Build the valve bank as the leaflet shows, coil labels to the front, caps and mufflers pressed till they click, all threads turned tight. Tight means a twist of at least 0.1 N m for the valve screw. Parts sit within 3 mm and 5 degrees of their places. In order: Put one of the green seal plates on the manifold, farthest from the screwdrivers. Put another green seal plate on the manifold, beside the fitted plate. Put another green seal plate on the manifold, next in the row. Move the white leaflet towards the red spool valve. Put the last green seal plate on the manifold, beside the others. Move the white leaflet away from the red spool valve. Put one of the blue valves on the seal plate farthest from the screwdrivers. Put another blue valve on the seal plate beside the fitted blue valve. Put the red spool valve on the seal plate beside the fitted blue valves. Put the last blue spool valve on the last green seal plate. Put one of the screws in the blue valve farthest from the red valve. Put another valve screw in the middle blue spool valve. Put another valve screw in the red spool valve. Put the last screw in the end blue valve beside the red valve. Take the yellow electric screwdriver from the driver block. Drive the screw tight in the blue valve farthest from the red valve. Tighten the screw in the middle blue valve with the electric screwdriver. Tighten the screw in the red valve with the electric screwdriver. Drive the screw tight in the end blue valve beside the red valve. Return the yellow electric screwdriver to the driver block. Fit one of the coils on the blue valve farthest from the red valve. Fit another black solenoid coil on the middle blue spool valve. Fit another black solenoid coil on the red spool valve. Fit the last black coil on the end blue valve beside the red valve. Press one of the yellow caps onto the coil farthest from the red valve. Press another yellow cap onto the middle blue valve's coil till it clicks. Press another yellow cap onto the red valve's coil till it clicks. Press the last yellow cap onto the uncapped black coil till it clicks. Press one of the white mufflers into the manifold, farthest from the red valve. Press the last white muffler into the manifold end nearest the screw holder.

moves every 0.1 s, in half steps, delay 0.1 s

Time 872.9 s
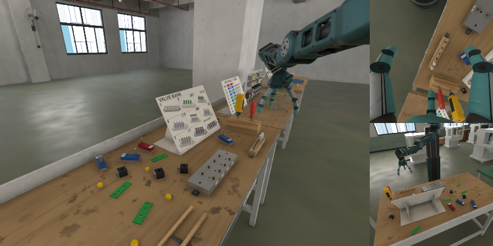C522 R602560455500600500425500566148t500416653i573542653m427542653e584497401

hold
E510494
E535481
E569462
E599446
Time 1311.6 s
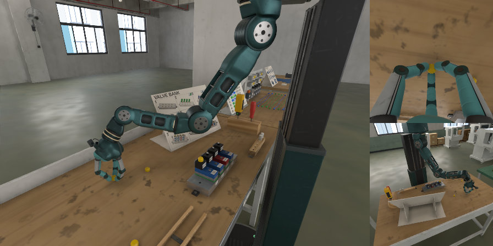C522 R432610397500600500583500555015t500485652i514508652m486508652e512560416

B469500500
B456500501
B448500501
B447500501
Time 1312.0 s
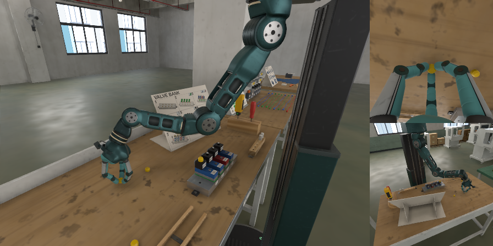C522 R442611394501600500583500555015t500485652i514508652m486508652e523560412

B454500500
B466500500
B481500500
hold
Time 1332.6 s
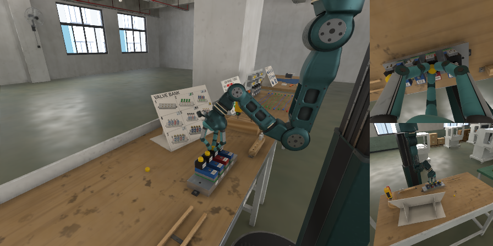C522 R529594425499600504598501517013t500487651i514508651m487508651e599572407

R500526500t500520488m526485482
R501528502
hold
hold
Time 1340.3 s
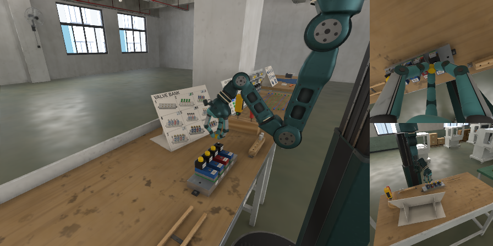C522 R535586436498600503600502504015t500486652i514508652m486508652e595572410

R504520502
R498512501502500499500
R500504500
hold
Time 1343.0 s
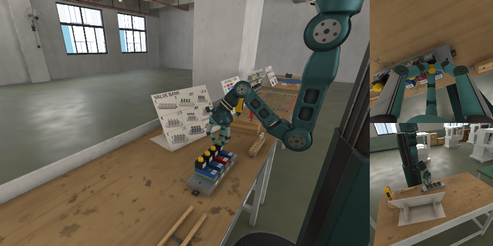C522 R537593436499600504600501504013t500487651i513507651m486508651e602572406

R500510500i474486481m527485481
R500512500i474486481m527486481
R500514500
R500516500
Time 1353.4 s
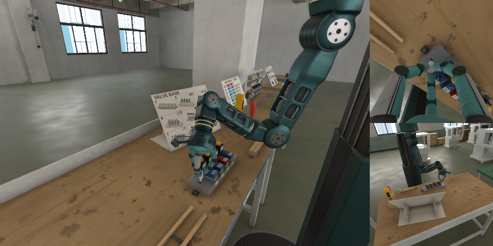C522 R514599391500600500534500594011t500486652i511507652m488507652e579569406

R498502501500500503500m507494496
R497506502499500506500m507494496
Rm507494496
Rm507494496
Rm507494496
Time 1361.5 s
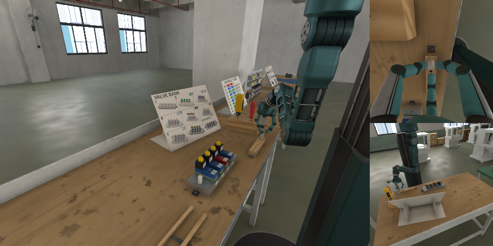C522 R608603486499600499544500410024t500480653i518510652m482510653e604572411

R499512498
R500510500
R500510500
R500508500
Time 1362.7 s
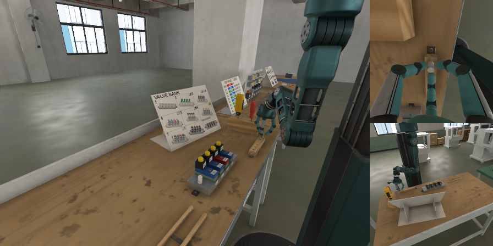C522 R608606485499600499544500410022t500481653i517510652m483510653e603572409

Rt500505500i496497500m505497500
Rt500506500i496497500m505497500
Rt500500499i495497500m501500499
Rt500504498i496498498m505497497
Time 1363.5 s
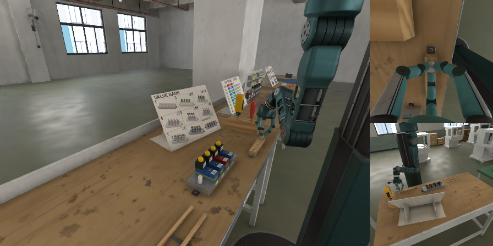C522 R608606485499600499544500410011t500487653i512507652m488507653e603572409

hold
hold
R500478500
R500454500
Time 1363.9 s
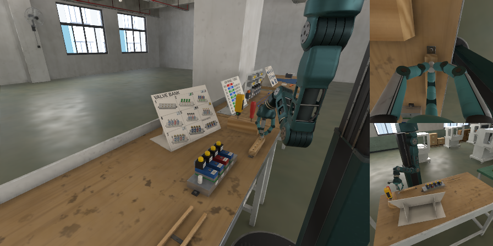C522 R608605485499600499544500410011t500487653i512507652m488507653e603572409

R500424500
R494404499500498500500
R468404497500490500500
R437420491500482500500t500508496i491495495m511493494
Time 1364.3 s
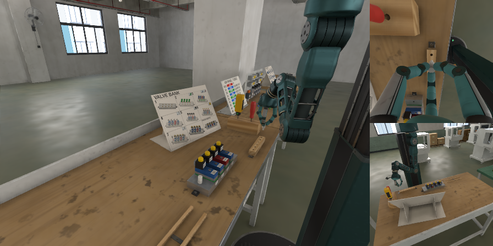C522 R606588485500600500545501411011t500487653i512507652m488507653e605572417

R412444485497476500500t500509495i490495494m512492493
R397464478497472500500i490494494m513492493
R393480469498470501500
R395490462498470501500t500509496m512492493
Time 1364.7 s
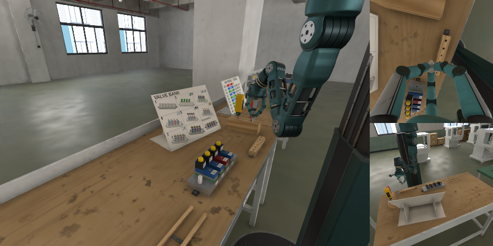C522 R587577481501600500561500421010t500487652i511507652m488507653e602570425

R401498450498470501500m512492493
R407504438500470503500
R417512425500470503500
R426518418498470501500
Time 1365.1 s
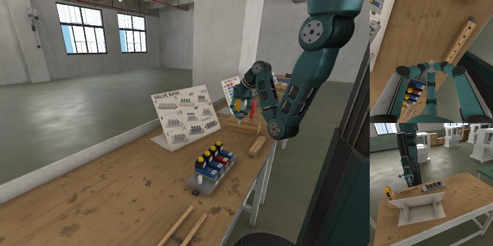C522 R566577470500600500577500436010t500487652i511507652m488507653e596571422

R435528413498468501500
R443540410500468503500
R454556414500470503500
R462566425498472501500
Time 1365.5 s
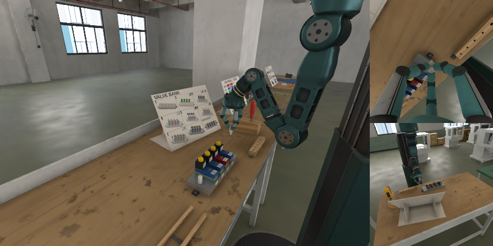C522 R553584451500600500589500455010t500487652i511507652m488507653e599572410

R478566452498482501500
R489558476500492503500
R497542492
R500526497498498501500t500508496i492496496m511493494
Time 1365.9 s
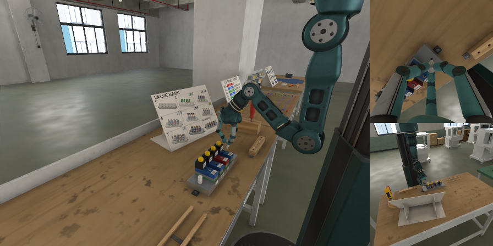C522 R549597442500600500594500466010t500487652i511507652m488507653e609572400

Rt500506497i493497497m509494495
Ri493497497m509494495
R500500500i493497497m509493495
Rm509493495
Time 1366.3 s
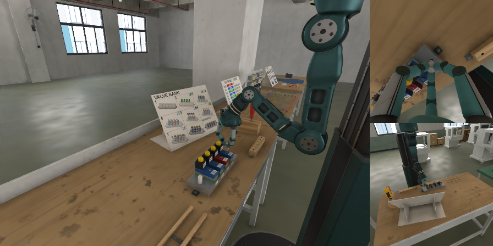C522 R549599442500600499594500466011t500487652i512507652m488507653e610572399

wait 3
R500502500
Ri493497496m509493495
R502504499497500500500i493497496m509493495
R503508500m509493495
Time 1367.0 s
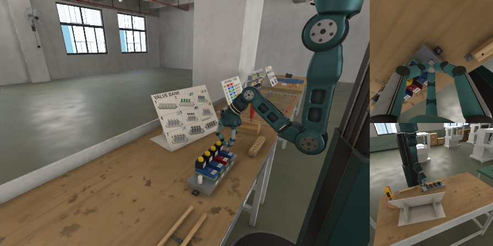C522 R549599442500600499594500466011t500487652i512507652m488507653e610572399

R501510502i493497497m509493495
R500510500i493497497m509493495
R499510498i493497497m509493495
R499512498i493497497m509493495
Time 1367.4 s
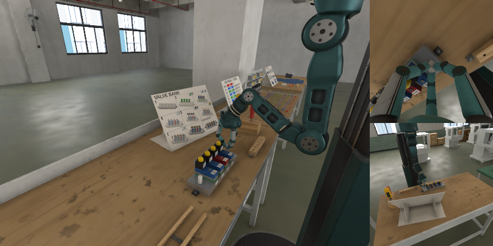C522 R549601442500600498594499466011t500487652i512507652m488507653e611572398

R500512500t500507497i493497496m510493494
R500510500i492497496m510493494
R500508500i492496496m510493494
Ri492496496m510492494
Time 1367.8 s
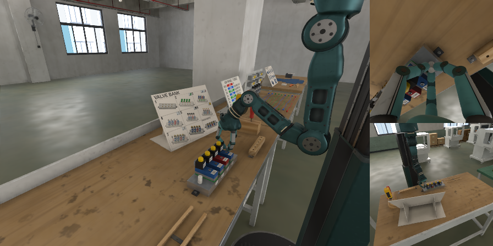C522 R549604442500600498594499466011t500487653i512507652m488507653e612572398

Ri492496496m510492494
Rt499508496i492496496m510492494
Ri491496496m511492494
Ri491496496m511492494
Ri491496496m511492494
R500502500t499514493i484492490m518488488
R500504500t499520488i476487483m526483480
R500508500t499522488i475486482m527482479
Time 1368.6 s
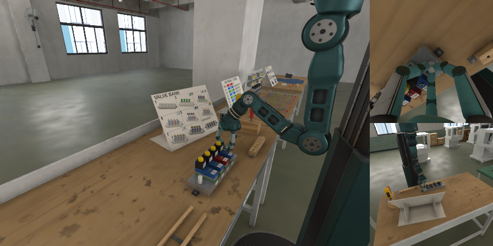C522 R549604442500600498594499466010t500487652i511507652m488507653e612571397

R500508500t499521488i475487483m527482479
R500508500t499518490i478489486m525484482
R500512500t499519489i477488484m526483480
R500516500t499522487i474486481m529482477
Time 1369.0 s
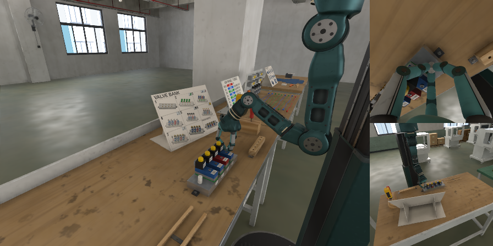C522 R549605442500600498594500466009t500488652i511506651m488507652e612571397

R500518500t499522487i474486481m529482477
R501520502t499522487i474486482m529482478
R501522502i474485480
R500524500
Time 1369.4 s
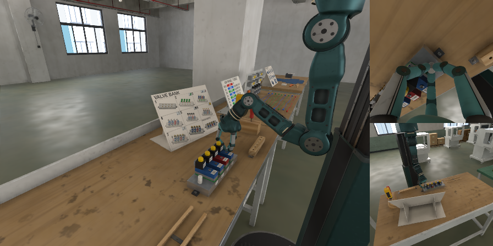C522 R549605442499600498594500466008t500488652i511506651m488507652e612571397

hold
hold
R500522500t500512494i486492492m516491491
R500520500t500501500i499500500m501500500
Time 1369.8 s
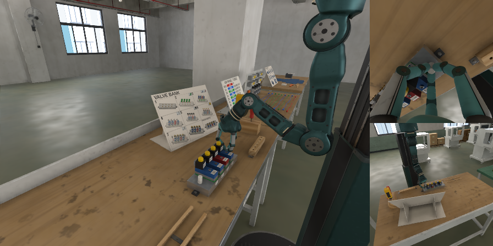C522 R549606442499600498594501466008t500488652i510506651m488507652e613571397

R500518500t500499500i501500500m499500500
R500514500t500498500i501501500m499500500
R500502500t500498500i501501500m499500500
R502490499t500498500i502501500m498501500
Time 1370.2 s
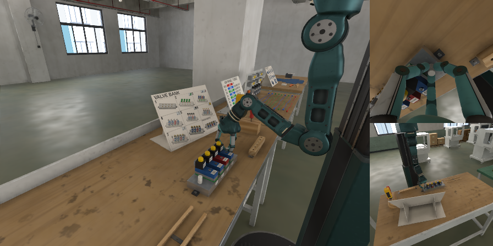C522 R549607442500600498594499466013t500486652i512507651m486508653e613571397

R502474499t500491500i508505501m493504500
R497454500t500486500i513507501m487508499
R488428501500498500500t500482500i516509501m485509500
R477408503500492500500t500484500i514508500m487508500
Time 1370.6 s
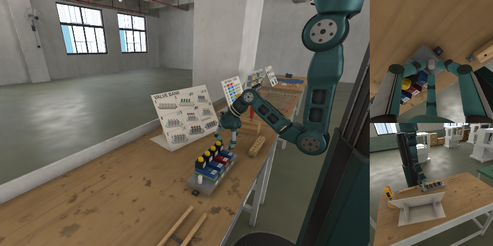C522 R549600442500600498594499466034t500475652i521512652m477513652e611572398

R456408501502482499500i509505500
R435418497500476497500
R419430490500468500500
R411444480501462502500
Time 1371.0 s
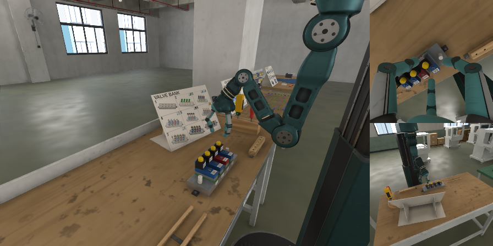C522 R538581442500600499598500480059t500462652i532519652m467519652e595572411

R416456456501456504500
R430466433501452507500
R451482411501448507500
R468496403502448506500
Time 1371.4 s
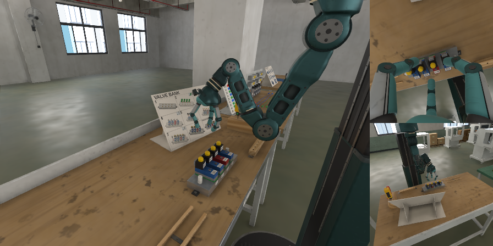C522 R521572431497600500599503514060t500462652i533519652m467519652e578568417

R483508419501458502500
R493516442499470496500
R497518467499482493500
R499516486499492493500
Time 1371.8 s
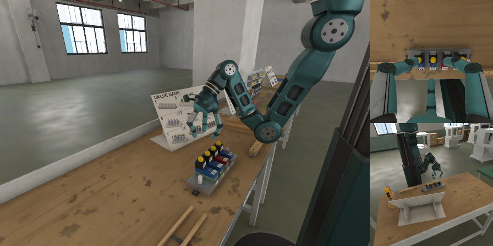C522 R518574415498600501591501541060t500462652i533519652m467519652e575568413

R499508496499498496500
R500502500
hold
hold
hold
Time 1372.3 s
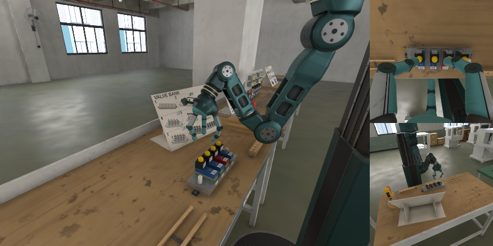C522 R518575414501600501590499543060t500462652i533519652m467519652e575568412

R500492500500500503500t500504500i496498500m504498500
R500484497498500504500
R505486484498502504500t500504500i496498500m504498500
R511494469t500504500i496498500m504498500
R513508462500502497500t500504500i496498500m504498500
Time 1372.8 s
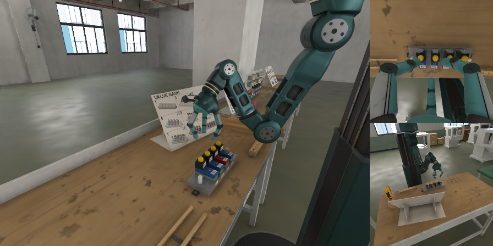C522 R518573413499600500591501542052t500465652i529517652m470517652e575568412

R512522460t500504500i496498500m504498500
R510534464500500497500t500504500i496498500m504498500
R510538470t500504500i496498500m504498500
R508542478t500504500i496498500m504498500
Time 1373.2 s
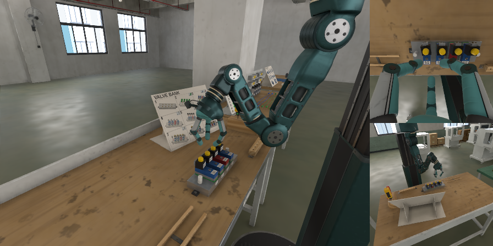C522 R521577405500600500591499542041t500471652i525514652m475515652e580569408

R505544484t500504500i496498500m504498500
R503548488t500504500i496498500m504498500
R504546492t500504500i496498500m504498500
R502538496t500504500i496498500m504498500
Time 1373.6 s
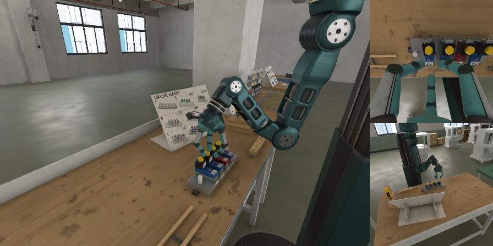C522 R522587401501600500591499542031t500476652i520512652m479512652e588571406

R500528500t500504500i496498500m504498500
R500518500t500504500i496498500m504498500
R500510500t500504500i496498500m504498500
Rt500504500i496498500m504498500
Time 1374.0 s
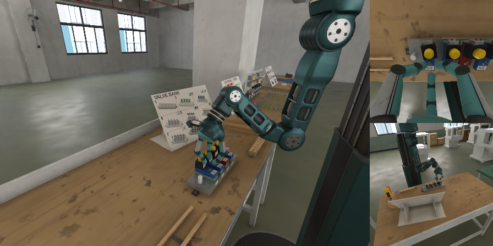C522 R522593400501600500591499542021t500481652i516509652m484509652e593572406

Rt500504500i496498500m504498500
Rt500504500i496498500m504497500
Rt500504500i496498500m504497500
Rt500504500i496498500m505497500
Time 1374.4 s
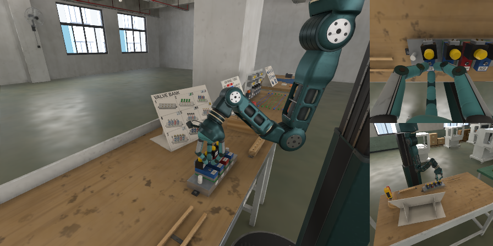C522 R522594400500600500591500542011t500486652i511507652m488507653e593572406

Rt500504501i496498500m505497500
Rt500504501i496497500m505497500
Rt500505500i495497500
R500502500t500502499i497498499m503498498
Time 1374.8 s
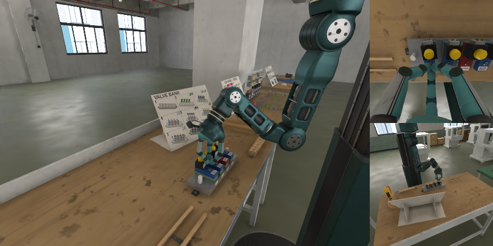C522 R522594400500600500591500542001t500491653i508504653m493504653e593572406

R498506501498498501500t500505497i494496496m507496496
R500508503498494501500t500506497i493496496m508496496
R502510503
R501512502t500505498
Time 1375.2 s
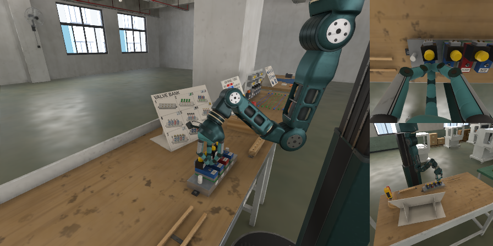C522 R522595400500600500590500544000t500492653i507504653m494504653e594572406

R500512500
R500510500
R500508500
R497506500i494497497
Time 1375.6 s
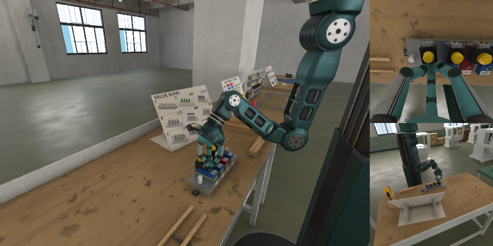C522 R522597401500600500590500544000t500492653i507504653m494504654e596572406

R494504502
R492500503
R493500501
R493500498
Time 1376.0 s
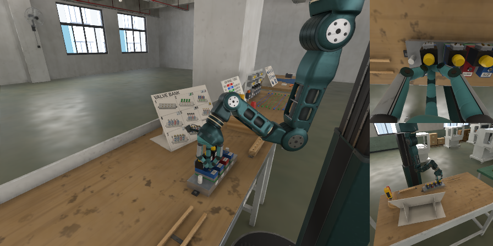C522 R522598401500600499590500544000t500492653i507504653m494504654e595572406

R493500501
hold
hold
hold
hold
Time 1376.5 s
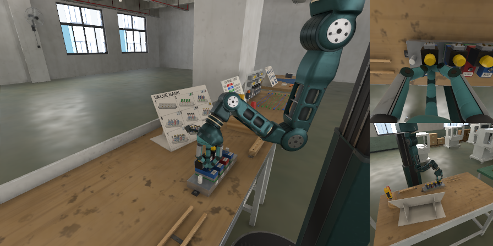C522 R521598400500600499590500544000t500492653i507504653m494504654e595572406

R499500498
R502500496
R502500496500498500500
hold
hold
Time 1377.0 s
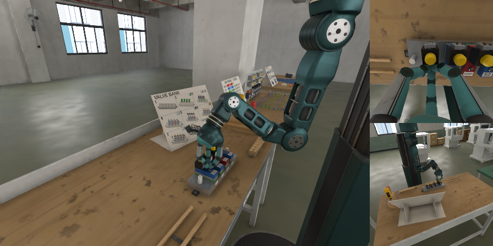C522 R522598400500600500590500544000t500492653i507504653m494504654e595572406

hold
hold
R500498500500506500500
R502496499502514499500
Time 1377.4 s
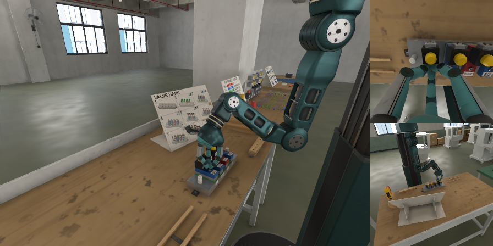C522 R522598400500600500589500545000t500492653i507504653m494504654e595572406

R502496499502514499500
R497498500500508500500
R494500502
R496500501
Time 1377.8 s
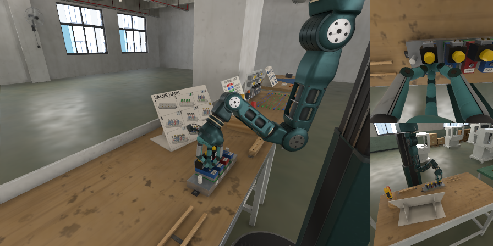C522 R522598400500600500593500537000t500492653i507504653m494504654e595572406

R497500500
R497500500t500504498
R497500502t500505498
hold
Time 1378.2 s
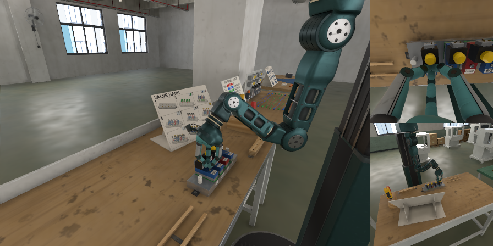C522 R521598400500600500593500537000t500492653i507504653m494504654e595572406

hold
hold
R503500498
R506500495
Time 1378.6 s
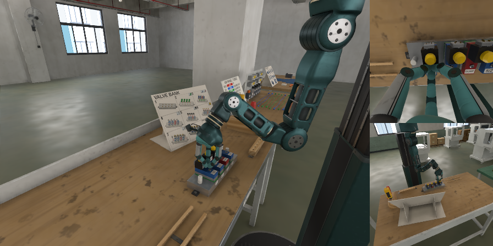C522 R521597400500600500593500537000t500492653i507504653m494504654e595572406

hold
hold
R502500499
hold
